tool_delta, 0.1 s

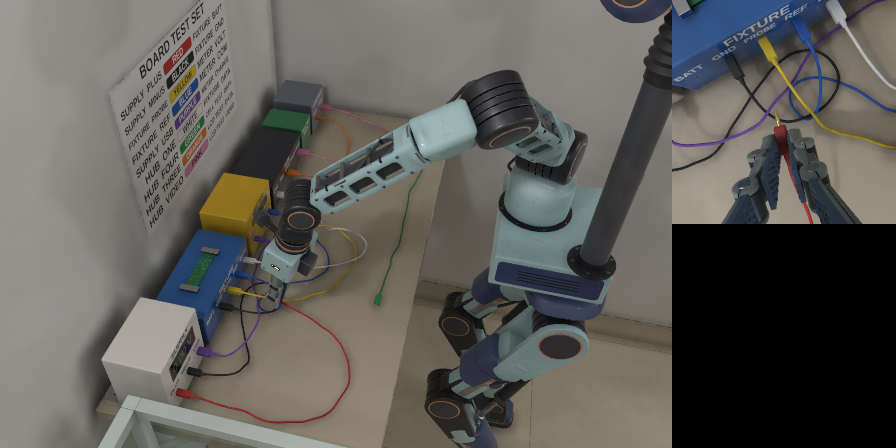R -119 977 837, -22 97 13, 47 -1 88, 11. Base. Camera 1074, 0 68 73, 100 0 0

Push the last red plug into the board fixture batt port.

R528454511506501480489 B500500500
